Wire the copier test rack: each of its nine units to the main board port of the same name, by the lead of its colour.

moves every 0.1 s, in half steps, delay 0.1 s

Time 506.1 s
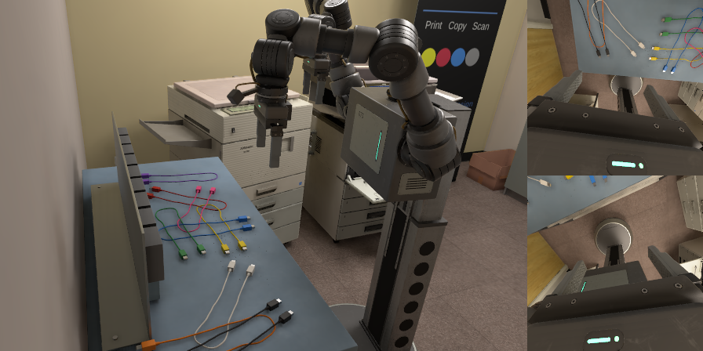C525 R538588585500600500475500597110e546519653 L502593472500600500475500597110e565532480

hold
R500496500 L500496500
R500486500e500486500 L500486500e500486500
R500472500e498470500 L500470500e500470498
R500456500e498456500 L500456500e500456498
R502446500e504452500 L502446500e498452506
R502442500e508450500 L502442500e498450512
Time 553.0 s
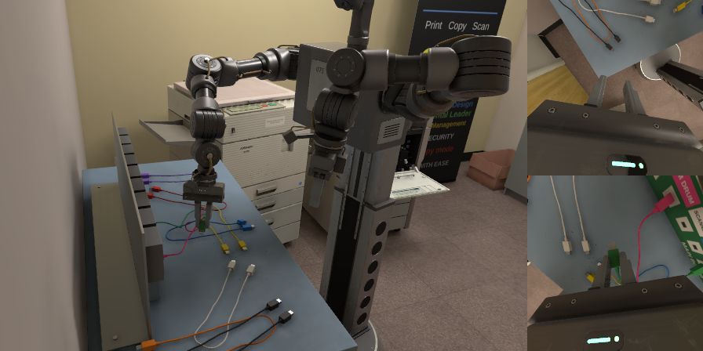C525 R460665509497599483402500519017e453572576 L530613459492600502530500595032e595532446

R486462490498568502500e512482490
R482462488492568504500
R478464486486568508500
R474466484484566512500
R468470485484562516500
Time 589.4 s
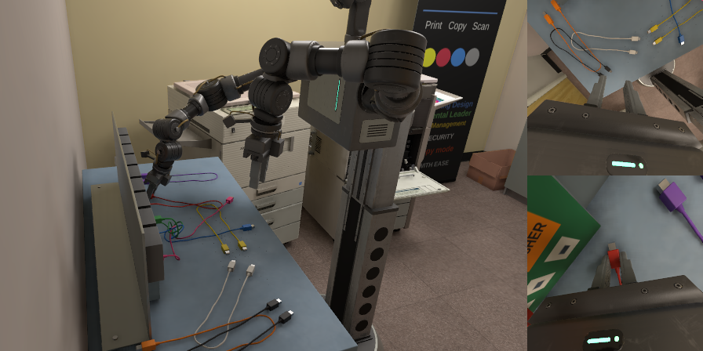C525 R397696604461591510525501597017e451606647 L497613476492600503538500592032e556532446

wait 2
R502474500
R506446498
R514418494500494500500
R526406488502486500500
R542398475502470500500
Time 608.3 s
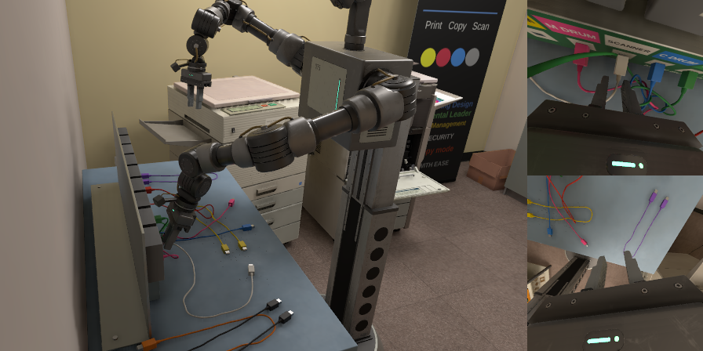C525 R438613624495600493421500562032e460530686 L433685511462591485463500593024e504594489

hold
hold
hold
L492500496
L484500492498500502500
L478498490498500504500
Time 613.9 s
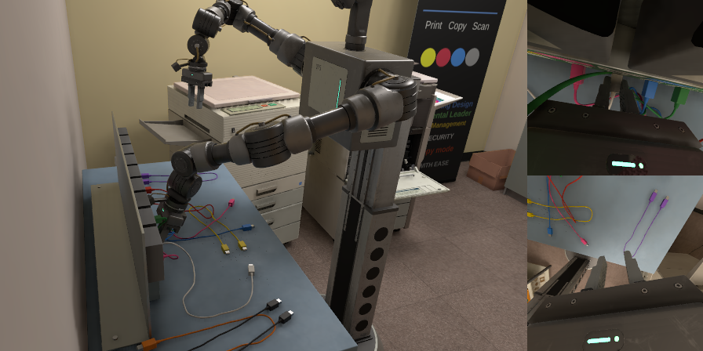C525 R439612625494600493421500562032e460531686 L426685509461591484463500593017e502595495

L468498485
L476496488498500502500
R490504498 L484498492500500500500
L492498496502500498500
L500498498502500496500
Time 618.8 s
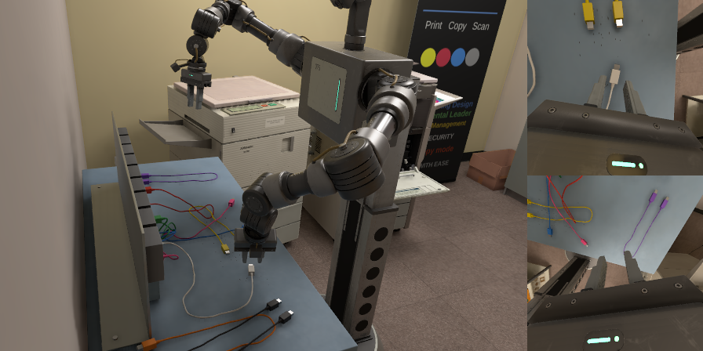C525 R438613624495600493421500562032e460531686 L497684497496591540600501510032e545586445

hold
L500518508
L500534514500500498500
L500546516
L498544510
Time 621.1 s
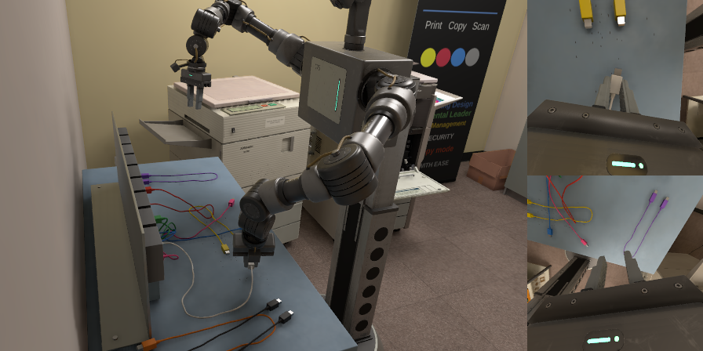C525 R438613624495600493421500562032e460531686 L496685498495592538599500513017e545584445

L473396462484452494500
L465402457480440492500
L463412455478434488500
L459420453480430488500
L459428455484430488500
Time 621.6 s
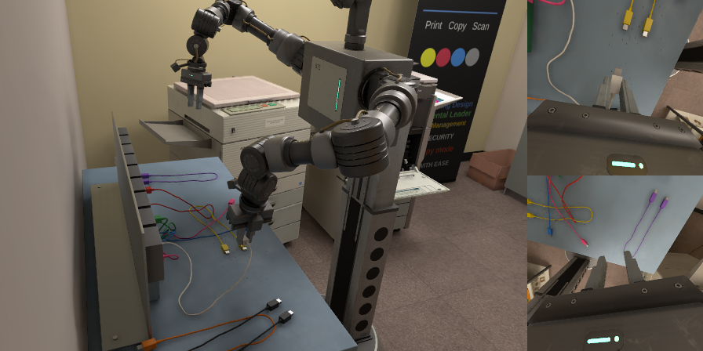C525 R438613624495600493421500562032e460530686 L489660488487597519583500556017e544569444

L461442453490430490500e478456512
L459452453496428494500e484466510
L459466451500426502500e498482502
L459478451502428508500e506496496
L461494451502430514500e512510492
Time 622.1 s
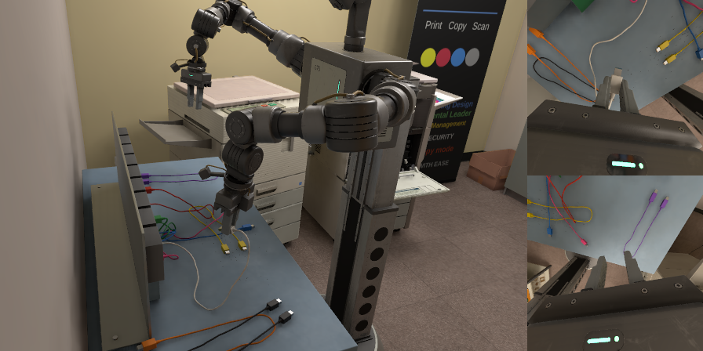C525 R438613624495600493421500562032e460531686 L479648476484599506536500593017e541562445

L461504453502430518500e512518492
L455512453500432522500e510520494
L449516453498436524500
L437524451496444522500
L427530453496456516500
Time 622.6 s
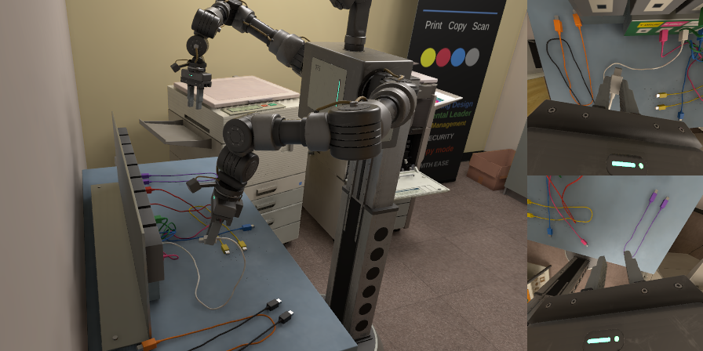C525 R438613624495600493422500562032e460531686 L467650464468594493478500598017e541568445

L435532463496474510500
L448526477498488504500
L470512490
L490504498
hold
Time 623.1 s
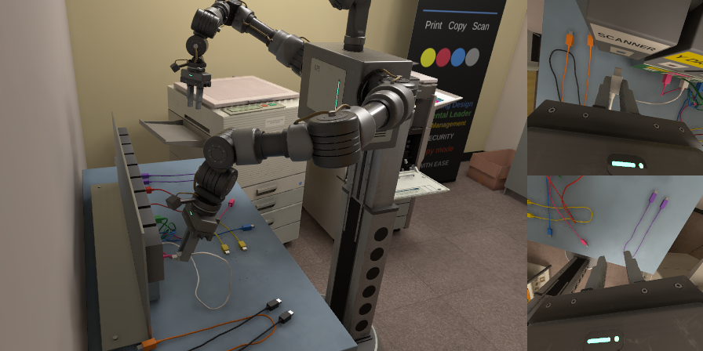C525 R437613624495600493421500562032e460531686 L454656457465593485462500592017e534572449

hold
hold
hold
L484498490500500502500
L470496482500500504500
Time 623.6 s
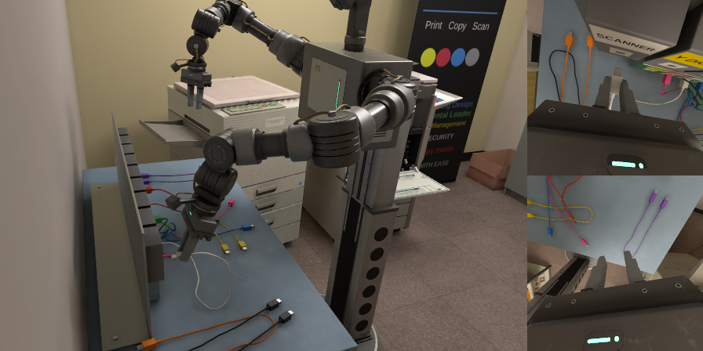C525 R438613624495600493421500562032e460531686 L455656457465592485462500593017e534572450

L468496483
L476498488e482494512
L480498490498502502500
L480498490
L474500488498500506500
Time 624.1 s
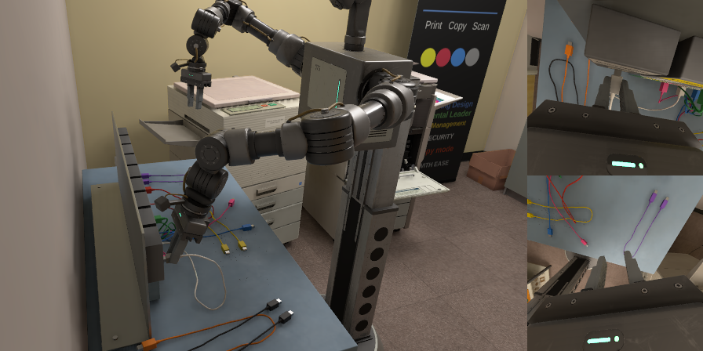C525 R438612624495600493421500562032e460531686 L449655454463592486463500593017e531572452

L472498488498498506500
L472498488
R494502498
L478498492496500506500
hold
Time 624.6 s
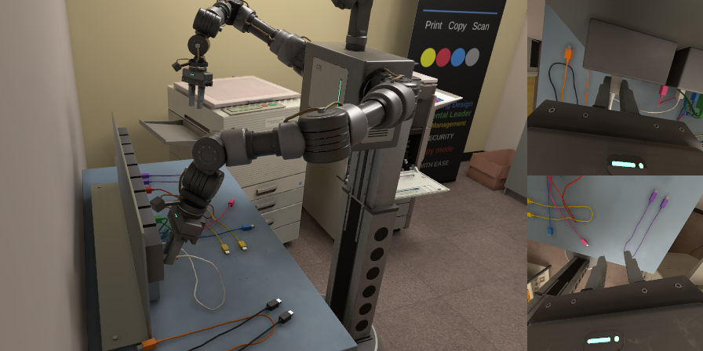C525 R438612625494600493421500562032e460531686 L447655453463592486463500593017e529572453

L492500498498500504500
L500500500500500500500
L502500502
L502500502
R500500500 L502500502
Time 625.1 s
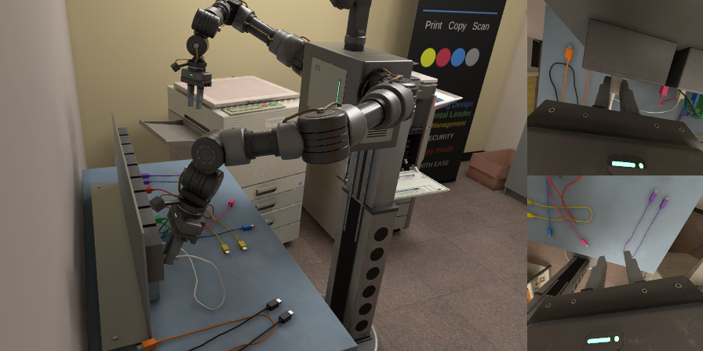C525 R438613624495600493422500562032e460531686 L447655453463592485463500593017e530572453

hold
hold
L502500502502500500515
hold
hold
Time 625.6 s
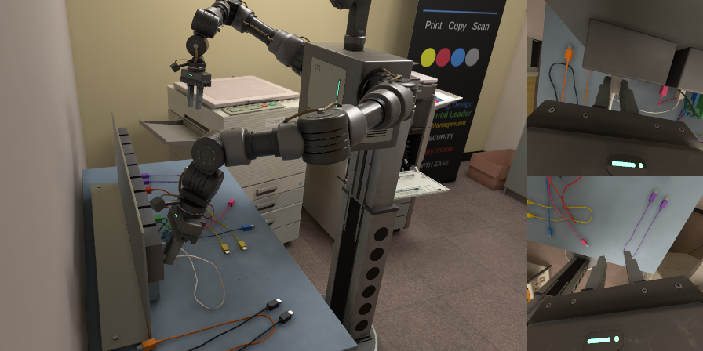C525 R438613624495600493422500562032e460531686 L447655454463592486463500593021e530572453

hold
hold
hold
R506506490498496500500 L508488502
R514516472496488502500 L520466508
R525528450494476504500 L540444517500506500500
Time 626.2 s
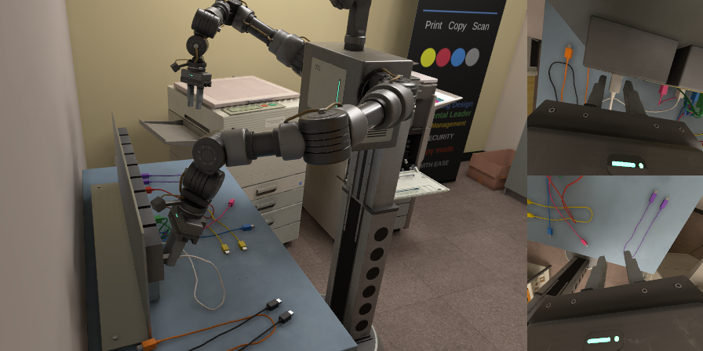C525 R438613623495600492420501561032e460531685 L448654454463592486463499593032e532571451

R535538427492468506500 L564434527500514500500
R545546411490460506500e471518446 L589438537500528500500e577458453
R548552401488458506500e469520438 L609450544500544498500e593464450
R546552401486458504500 L615450550500552496500e599466456
R542550407486460502500 L609434550500552494500
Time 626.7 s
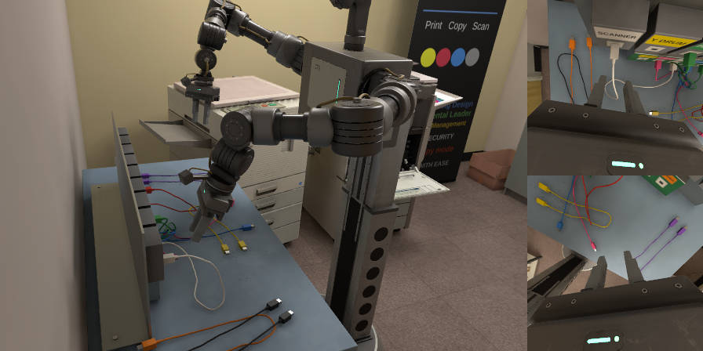C525 R446623606494599484407500537032e454535674 L464640461461592492480500598032e546563443

R535540425488466502500 L589414545500544494500
R525530446490474502500 L563398535500532492500
R513518468494484502500 L538402525500520492500e524434504
R506508486 L520420516e514430510
R500502496498498500500 L508450508500504496500e506446510
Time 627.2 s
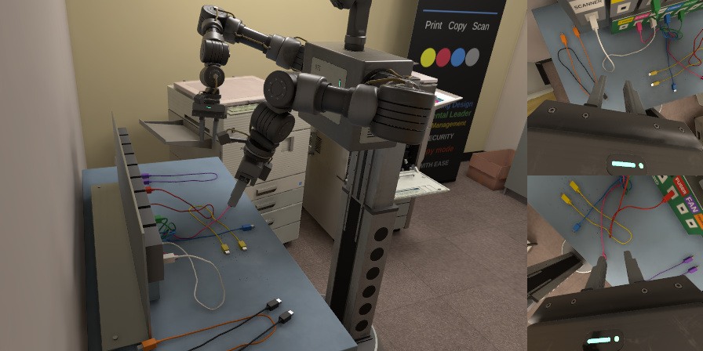C525 R454632588497597475401500511032e449542662 L485618471465593504513501599032e562548439

R500500500 L502478504
L500494500
hold
hold
L500498500
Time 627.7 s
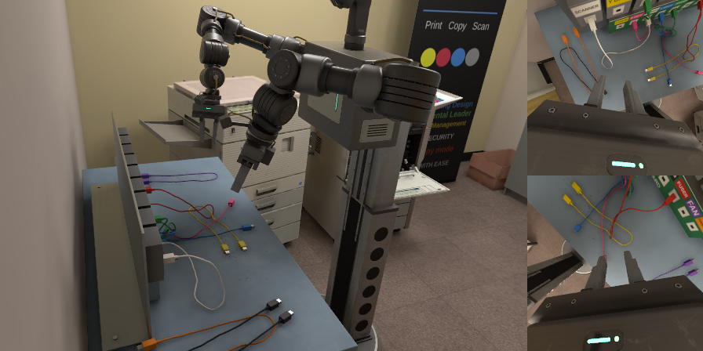C525 R454632588497597474401500511032e449542662 L485613471466594504514500599032e562545440

R500490502e502486498 L500488502e502490500
R500472502e502470498 L500472502e502474500
R500456500e500458500 L502458502e502460500
R502452500e500456500 L502452500e500454500
R502462500e498460498 L502460500e500458500
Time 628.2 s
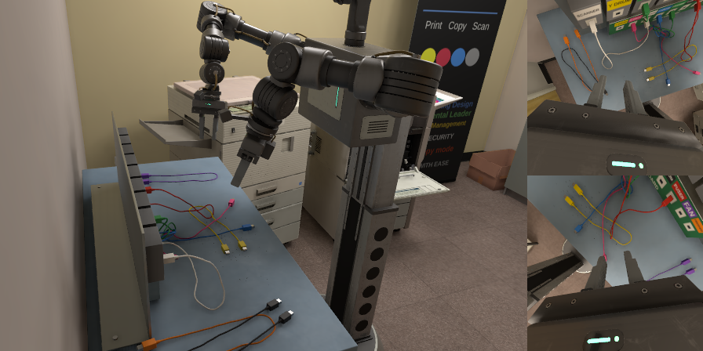C525 R454626588497597474401500511032e449535663 L485607471466594504514500599032e563538440

R500476500e498474498 L500476500e500472500
hold
R500500500
hold
hold
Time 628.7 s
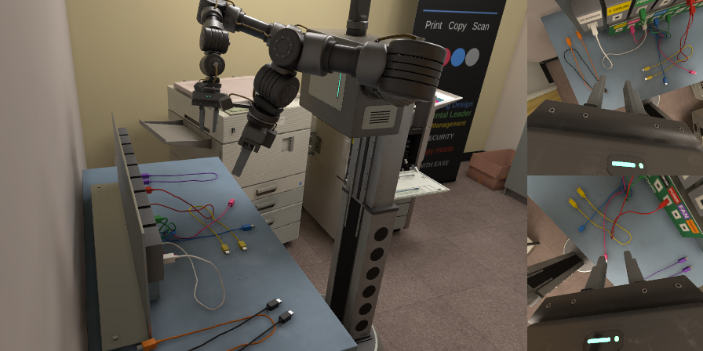C525 R454622588497597474401500511032e449532662 L485603471466594504514500599032e562535440

hold
B500500501
B500500508
B500500522
L502500498 B500500539
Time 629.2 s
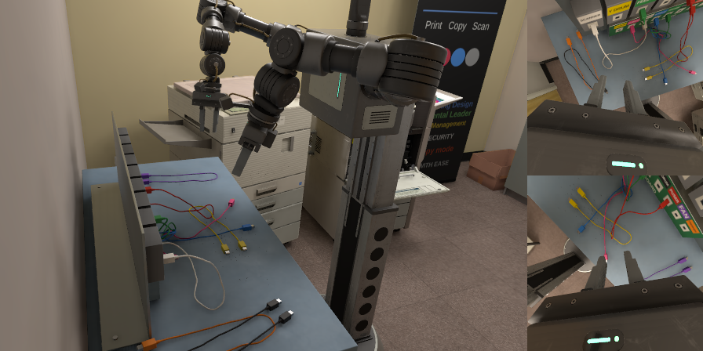C525 R455622587497597474401500510032e448532662 L486603471466594504513501599032e563535440

B500500553
R504498494 B500500563
R504498494 L506500496 B500500571
L504500498 B500500577
B500500577
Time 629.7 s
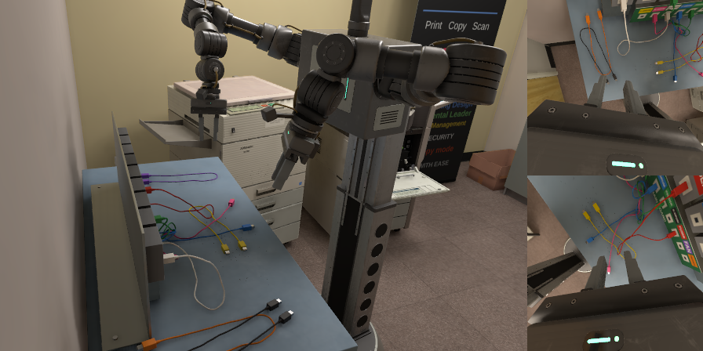C525 R459622560503597474401500489032e436532628 L515603453466594497492500600032e602535441

R500500502 B500500576
B500500569
B500500561
B500500550
R498500504 B500500536
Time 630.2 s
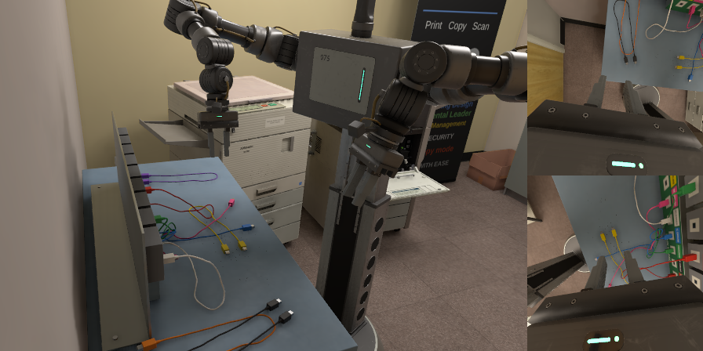C525 R472622532509597476406500465032e433532593 L552603442467594488467500595032e638535450

L494498504 B500500520
hold
R494500504
L496500502
hold
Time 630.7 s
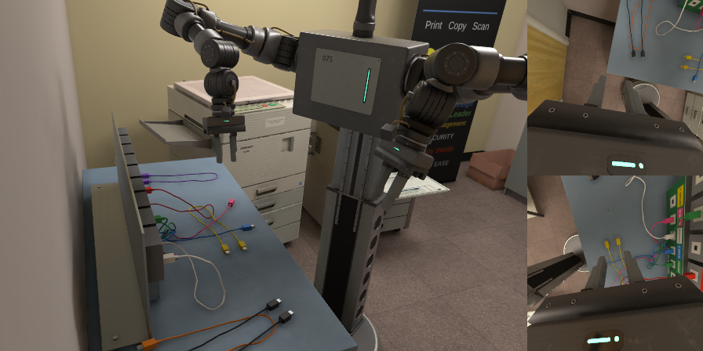C525 R474622527511597476408500460032e432532589 L560603441468594487463500593032e642535452

hold
hold
R502524500496500498500
R500554500490500496500
R498590502482500492500
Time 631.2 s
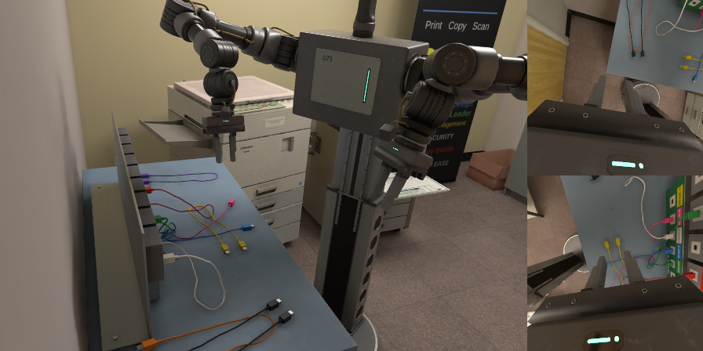C525 R475625527511596475408500460032e431537589 L560603441468594487463500593032e642535452

R498608500478500490500
R498624502476500488500e471624546
R500630500474500488500e479628554
R502634502474502490500e489628554
R502632502478502492500e501628548
